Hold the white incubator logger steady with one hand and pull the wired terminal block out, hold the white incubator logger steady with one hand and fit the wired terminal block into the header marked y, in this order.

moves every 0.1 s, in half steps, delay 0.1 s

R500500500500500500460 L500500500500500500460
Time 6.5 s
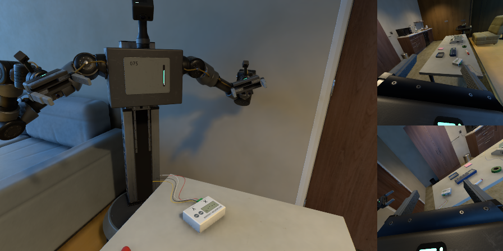C518 R421530401585509448448532421110e329572451 L562537465486507401408537516109e589566583

R514508500501500504460 L492506483504502501460
R534522499503502508460 L480516457510506499460
R553534495504504515460 L470524435516508500460
R564540492504504517460 L464528424518510500460
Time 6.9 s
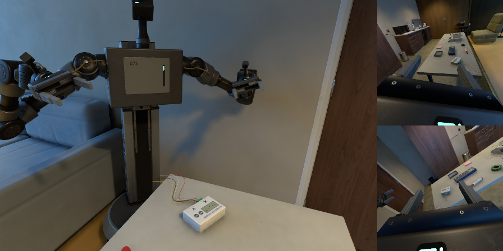C518 R429535401583517447445530422067e331570446 L558540455482515403409535523068e594561575

R570542493504504519460e540470443 L462530420520512501460
R575548496506504519500e544462439 L457534414522512499473
R581552497505504521500e547450434 L452536407524514499500
R583554495507504521500e556442431 L451536403524514499500
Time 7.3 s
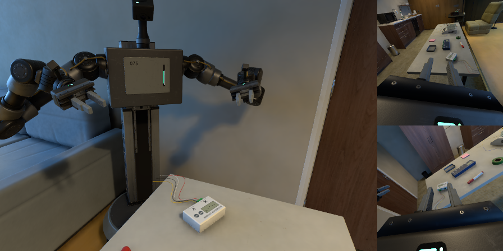C518 R443544400579528446440526424034e341563434 L550546440475527407411531534034e597559549

R582552493507504523500e566436430 L451536403526514499500
R581552495507504523500e576434433 L450536405526514499500
R583552497507504523500e585432437 L448536404524514499500
R583554497507504523500e591430442 L448536404524514499500
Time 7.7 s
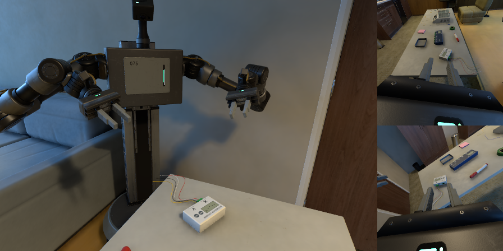C518 R462556399571544445433518428034e356551420 L539555418465544418416524549034e591559521

R583554495507504523500e599426451 L450536405524514499500
R583554495507504523500e603426457 L450536405526512499500
R583550495507504523500e607422466 L450536405526512499500
R581552497505504523500e614430479 L450534405524514499500
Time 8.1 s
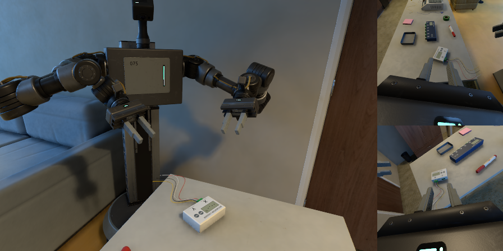C518 R479566397562557445429510430034e376536412 L529562398458558430421514560034e580553498

R581552497505506523500e619448486 L450534405524514499500
R581554497507506521500e618460496 L448536404524514499500
R575554494508504519500e606480508 L451536411522512499500
R562560490504502515500e580508509 L454544423520510499500e406422419
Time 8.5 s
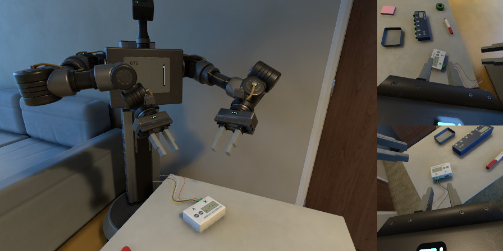C518 R495578396551567446426502433034e399528411 L520570380452568445428504569034e563540478

R548562488503502510500 L456548434516508500500e401422428
R534566484e531552510 L465560447510504499500e403448445
R527566481502500502500e513558508 L469572458e401482452
R519562482 L476576471e414504466
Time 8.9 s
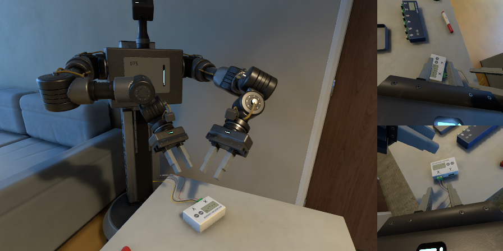C518 R502591392547570446425499434034e408536413 L513583370450572451430499571034e543529465

R516550486 L479564479e429508476
R509532493 L487538488e455506488
L495516495e486506496
R500502502 Le500502500
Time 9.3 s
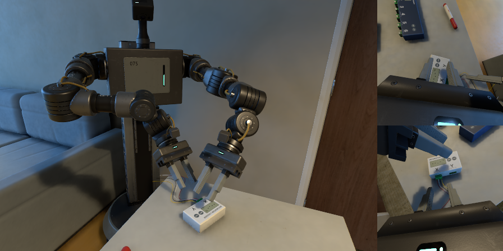C518 R503596390548570446425500434034e408541414 L511590368450572451429500571034e533530462

R502500502 Le504502503
hold
L500500500
hold
hold
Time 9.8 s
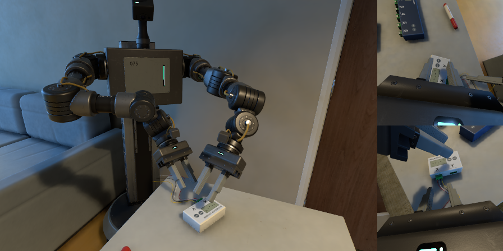C518 R503597390548569446425500434034e408541414 L511590368451572451429500571034e534531462

R512514487498500498500 L500520500500494500500e534526515
R521526477496500497500 L502538500498486502500e559556526
R526532473496500497500 L504546501498486502500e547556524
R525526477 L504536499498490502500
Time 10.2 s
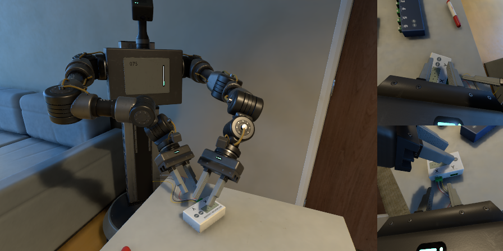C518 R507601387549568445425500434034e410543415 L512595368454571447425500566034e542538466

R517522482498500498500 L498534502
R512516483 L498532502
R512514485 L498532500
R512514485 L500542500
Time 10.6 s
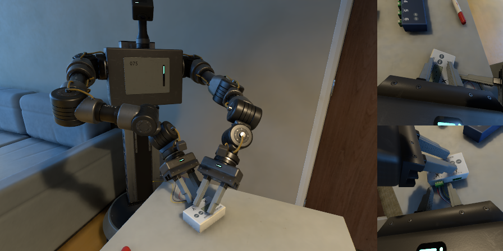C518 R510604384549567444425500434034e412545416 L511599368454570445424500565034e541541466

R508514489 L502544502
L502546502
hold
hold
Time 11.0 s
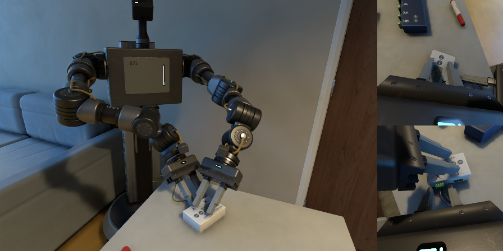C518 R511605383549567444425500434034e413546416 L511599367453568444424500565034e541542466

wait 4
R503506492
R503508490
R506510489
R504510488
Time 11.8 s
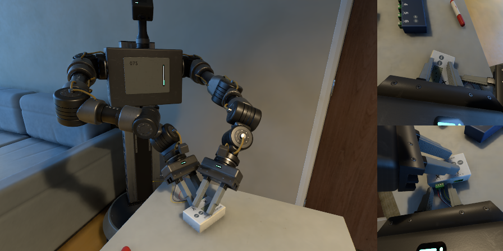C518 R511605383549567444425500434034e413546416 L511599367453568444424500565034e541542466

hold
hold
R503506494
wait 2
R503508494
R501508494500500500466
hold
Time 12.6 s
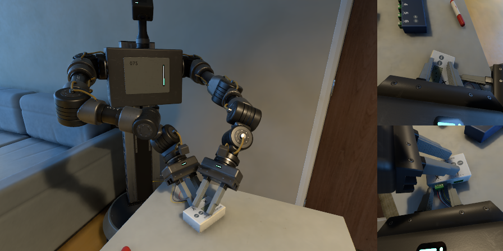C518 R511606382549567444425500434034e414546416 L511599367453568444424500565034e541542466

hold
R503506494
R503506494502500500500
hold
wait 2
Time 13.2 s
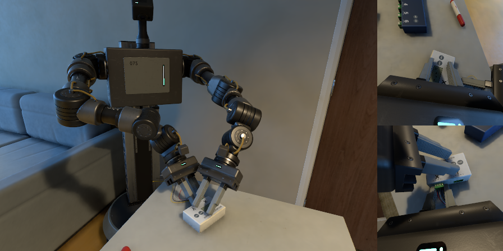C518 R511606382549567444425500433019e413546416 L511599367453568444424500565034e541542466

R497504494500494500500
R491504493500490500500
R491502493502492500500
R493502495
R500502500500512500500
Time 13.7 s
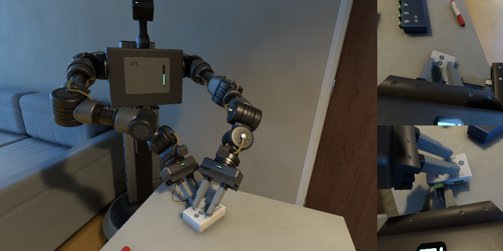C518 R511606382553567447429500430019e411545415 L511599367453568444424500565034e541542467

R505502505500522500500 L501546506
R507502507500518500500
R505502505502504500500
R496502497502488500500
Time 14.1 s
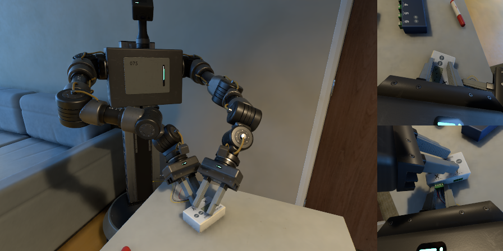C518 R511606383546566441422500438019e415547417 L511599367453568444424500565034e541542466

R489502492502478500500 L501546506
R489502492500482500500
R491502493500496500500
R500502500502512500500 L503546506
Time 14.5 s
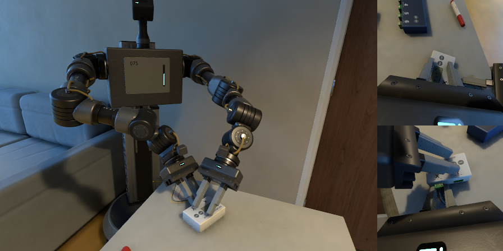C518 R510606383553566447429500429019e411546415 L511599367453568444424500565034e541542467

R507502507502522500500
R507502507500518500500
R505502505500504500500
R498502498502486500500
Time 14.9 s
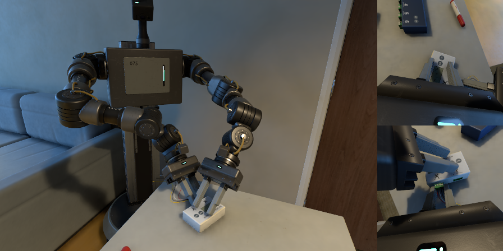C518 R511606383546566441422500438019e415547417 L511599367453568444424500565034e541542466

R491502493502478500500 L501546506
R489502492500482500500
R493502493500496500500
R500504500500512500500
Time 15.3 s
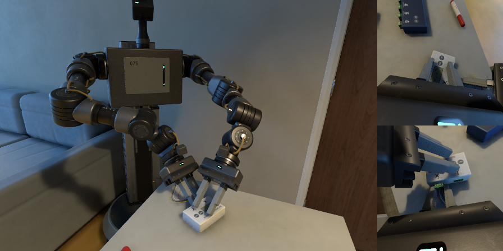C518 R510606383553566447429500429019e410545415 L511599367453568444424500565034e541542467

R507504507500522500500 L503546506
R507502507500516500500
R505502505502504500500
R498502498502488500500 L501546506
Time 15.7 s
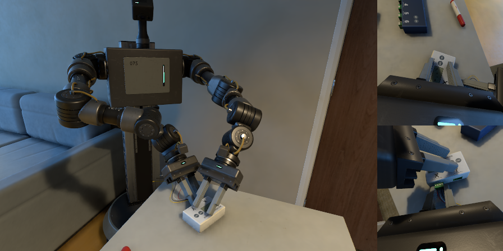C518 R510606383547566441422500438019e414547417 L511599367452568444424500565034e541542466

R491502493502478500500
R489502492502482500500
R493504495
R500504500500512502500
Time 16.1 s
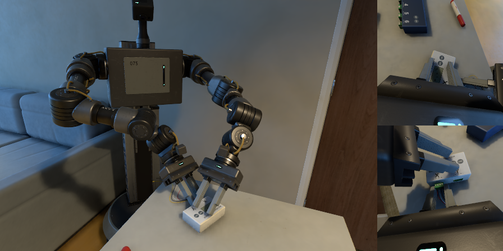C518 R510606383553567447429500429019e410545415 L511599367453568444424500565034e541542467

R507504507500522500500
R509504507500518500500 L501546506
R505504505502504500500
R498504498502486500500
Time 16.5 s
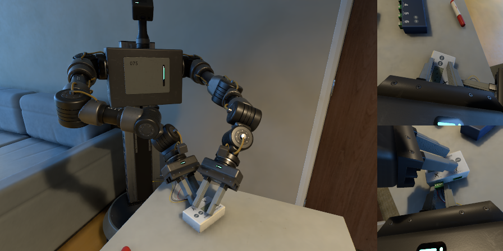C518 R510606384546566441421499438019e414547417 L511599367453568444424500565034e541542466

R491504493502476500500
R491504491502482500500 L501546506
R493504493
R502504500500512502500 L501546506
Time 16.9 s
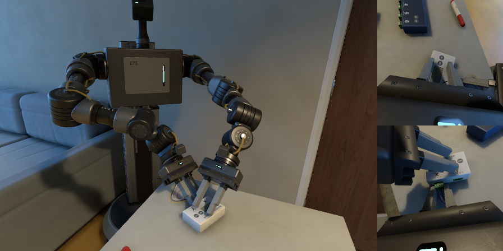C518 R509606383553567447429500429019e410545415 L511599367453568444424500565034e541542467

R507504505500522500500
R509504507500518500500 L503546506
R508504503502504500500
R501504496502488500500
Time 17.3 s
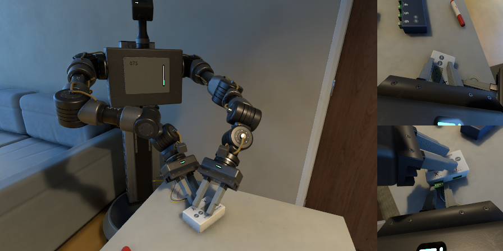C518 R509606384546567441422499438019e414547417 L511599367453568444424500565034e541542466

R493504489502478498500 L501546504
R491504489500482498500
hold
R504508499502504500500
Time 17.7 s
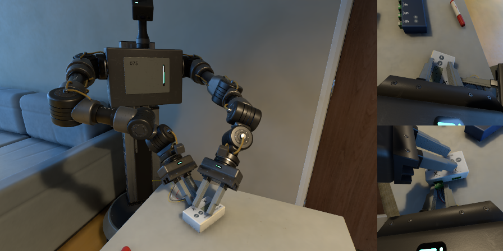C518 R508605384553566447429500430019e408545415 L511599367453568444424500565034e541542466

R508510501502510502500 L503546506
R508510501
hold
R503506494502502500500
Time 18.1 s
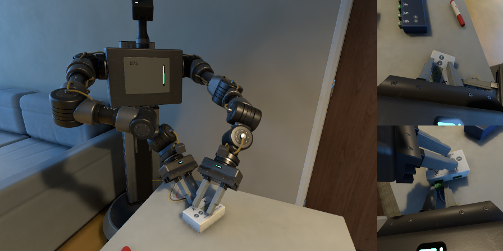C518 R509606385550567445426500433019e411546416 L511599367453568444424500565034e541542467

hold
hold
hold
R489506488500498500500
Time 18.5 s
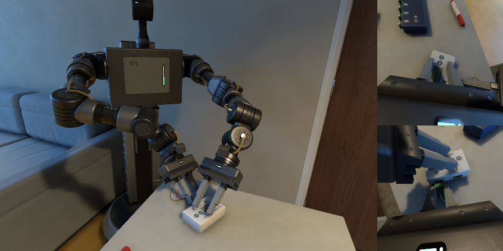C518 R509606385550567445425500433019e411546416 L511599367453568444424500565034e541542467

R478506481
R468506469
R464508465e463486489 L501546504
R471508464e469488492
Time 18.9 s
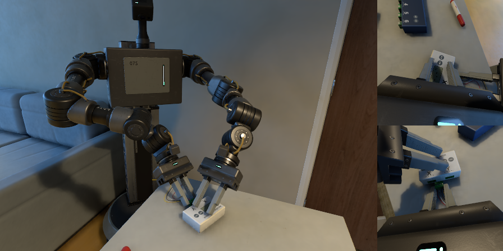C518 R502606380550566445426500433019e405545414 L511599367453568444424500565034e541542467

R480506469
R491506479
hold
hold
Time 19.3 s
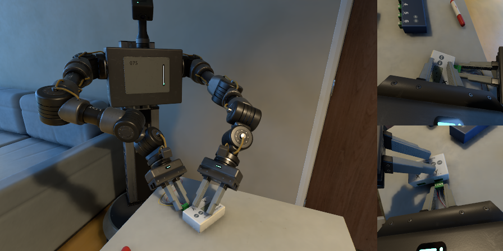C518 R500606377550567445426500433019e402544413 L511599367453568444424500565034e541542467

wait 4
R503506490502498500500
R506506487
R508506487500498500500
R510506487
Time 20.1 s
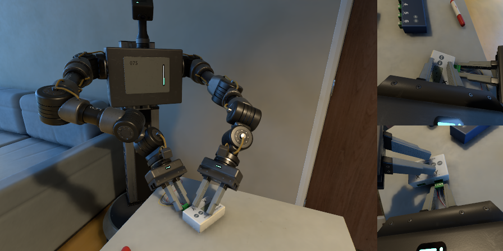C518 R501606376551567445427500432019e403544413 L511599367453568444424500565034e541542467

R508506489
R508506487502498500500
R504506484500494500500
R502506484500490500500
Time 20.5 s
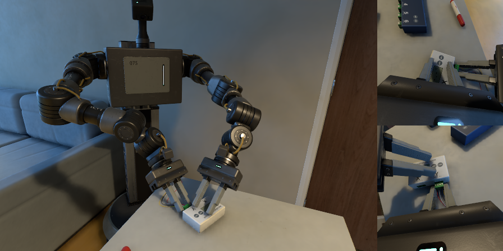C518 R501606376551567446428500431019e403544413 L511599367453568444424500565034e541542466

R500506484
R502506484
R508506489500512500500
R515506494500522500500
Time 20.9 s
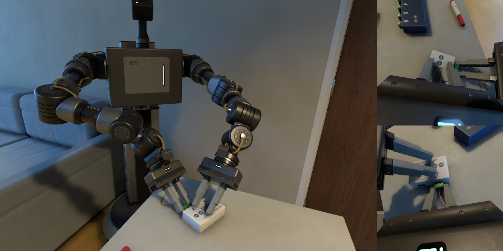C518 R501606376552567448429500429019e403543413 L511599367453568444424500565034e541542467

R515506494498520498500
R513506492500506498500
R506508487500488498500
R500508482500478498500
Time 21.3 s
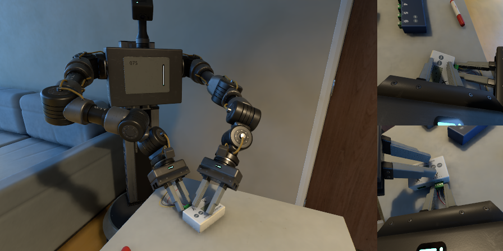C518 R501606376549567444425500434019e405544414 L511599367453568444424500565034e541542466

R500508482500482500500
L504546503
R504508488500506500500
R505508493500512500500
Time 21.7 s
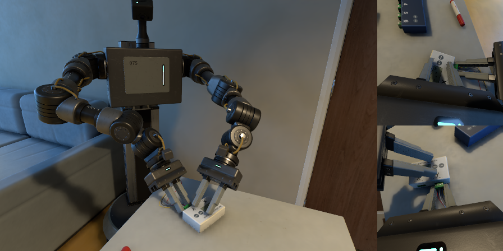C518 R501606375553567448430500428019e402543413 L511599367453568444424500565034e541542466

R505508493500510500500 L506546503
R505508493500506500500
hold
L503546504
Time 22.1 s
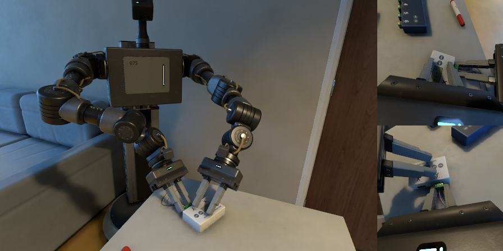C518 R501606376551566445427500432019e404544414 L511599367453568444424500565034e541542466

R503508492
hold
hold
R503508492502500500515
R503508492502500500508
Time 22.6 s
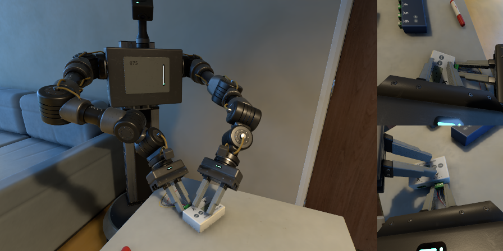C518 R501606376551566445427500432019e403544414 L511599367453568444424500565034e541542466

hold
hold
R498508498
R489508507
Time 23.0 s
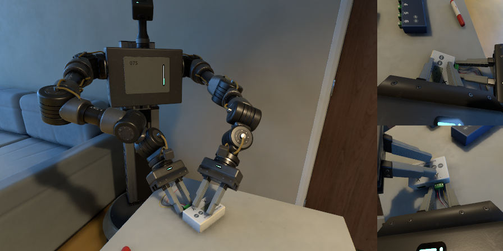C518 R501606376551567446427500432027e403544414 L511599367453568444424500565034e541542466

R487508508500500500486
R494506503
hold
hold
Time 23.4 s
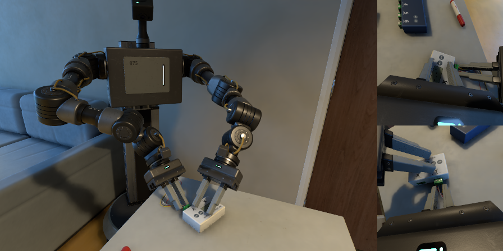C518 R499606377551566445427500432014e401544413 L511599367453568444424500565034e541542466

hold
hold
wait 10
R507508491
R510510487502502500500 L501548504
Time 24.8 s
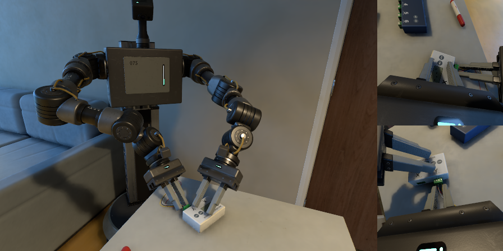C518 R499606377551566445427500432013e401544413 L511599367453568444424500565034e541542466

R512508485 L501548506
R516506484 L499550506
R519506480 L501550506
R521506477 L501552506
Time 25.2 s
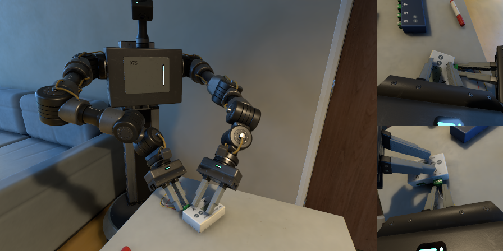C518 R500606377550567445426500432013e403544414 L510599368453568444424501565034e541542467

R524508473 L501552506
R526506469 L503552504
R524504473 L505552505
R521502479
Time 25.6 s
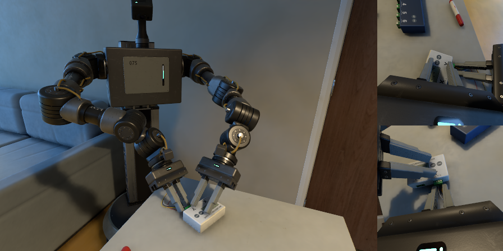C518 R501606375550568446427500432013e404544414 L510599368453568443423501564033e543543467

R521500479
R521498479
R519498480 L499552506
R519496480
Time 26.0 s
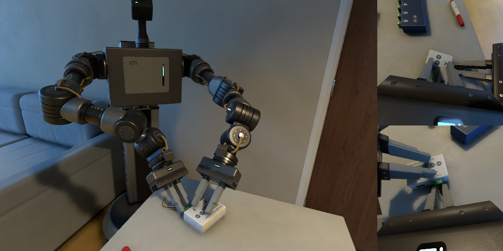C518 R501606375550568446427500432013e405544414 L510599368453568443423501564033e543543468

hold
R521496481
L501552506
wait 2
R514496486
R507494491497502496507 L501552504
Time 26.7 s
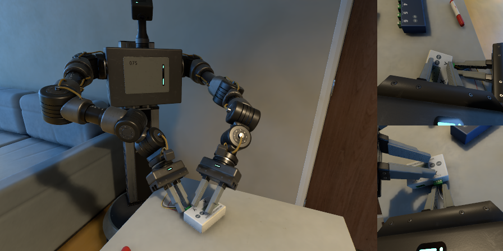C518 R501606375549569446427499432013e405544414 L510599368453568443423501564033e543543468

R500494498
R494496501499500496521 L503548504
R489498507500494498500 L503534506
R489488509500492500540 L503514506
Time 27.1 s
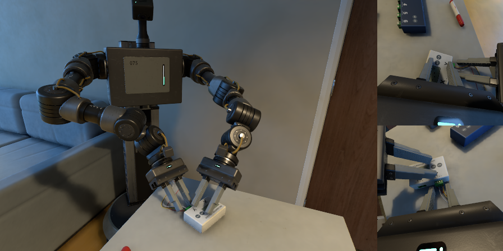C518 R500604377551567446427500431034e401543413 L511599368453568444424500565034e543543467

R486476512500494500540 L501494504
R481468518500498500540 L501474504
R477460523500500500540 L507450511
R476454525500500500533 L515436522500500500540
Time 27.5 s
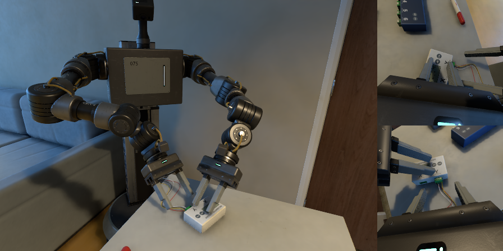C518 R497599379552567447429500430084e396539412 L511596368454570446424500564034e546540468

R478458525 L524432531500500500540
R481466520 L530432532500500500540
R486472516 L525438528500502500540
R486480512 L517452521500502500540e525488511
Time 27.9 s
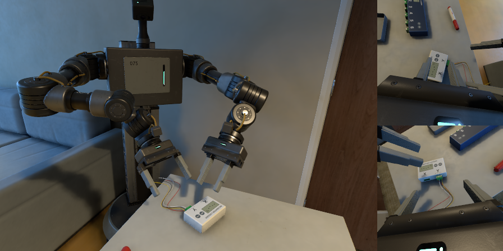C518 R492591384553567447429500429110e392535411 L516582374455570445423500564055e557536473

R491488507 L506472513502502500540e509494507
R498496502 L503492504502500500533
hold
hold
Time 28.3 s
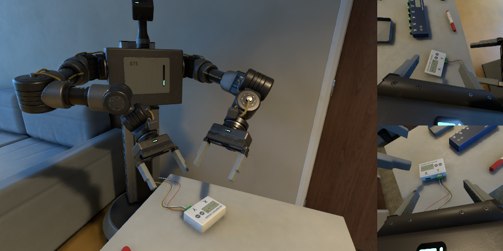C518 R491589385552567447429500429110e392534411 L518577376454571446424500565109e559535474

hold
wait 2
L500500500
R499498504
R497496506
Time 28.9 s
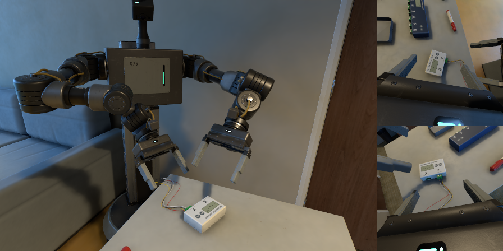C518 R491589385552567447429500429110e392534411 L518577376454571446424500565109e559535474

R497496506
hold
hold
hold
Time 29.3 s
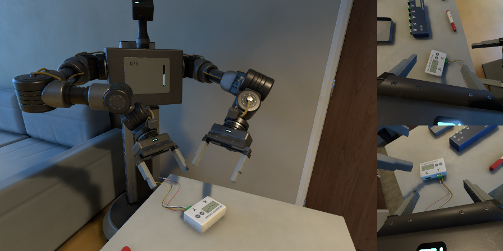C518 R491588386552567447429500429110e392534411 L518577376454571446424500565109e559535474

hold
hold
hold
hold
